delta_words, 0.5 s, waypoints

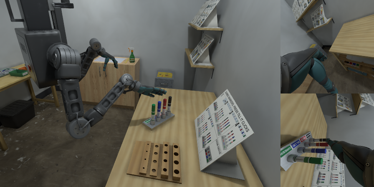R 98 484 851, 56 67 -49, 71 -7 70, 30, tips 56 104 75, 26 144 97, 4 153 102, -18 145 98. L -230 399 1249, 0 100 0, -76 0 -65, 96, tips 15 12 123, 21 -106 124, 4 -106 125, -13 -107 122. Camera 669, 1 44 90, 100 -2 0

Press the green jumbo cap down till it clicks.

R right 5 down 21 near 6 tipaway 19 cw 28 tipleft 1 close 1t500501500i500500500m500500500r501500500 L right 0 tipaway 0
